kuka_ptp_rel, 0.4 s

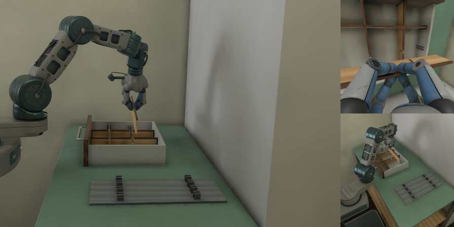R joints -14 -13 30 82 -34 52 12, 587 373 192, 0 39 -92, 71 65 27, 7, tips 0 -13 155, 13 0 156, 0 13 156, -13 0 156. Torso joints 582. Base. Camera 458 -1454 534, 15 97 -20, 99 -15 4

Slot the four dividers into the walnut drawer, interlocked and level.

PTP_REL {A1 -1.57, A2 -0.18, A3 1.98, A4 -1.97, A5 0.49, A6 -0.30, A7 1.02}
GRIP(0.0)
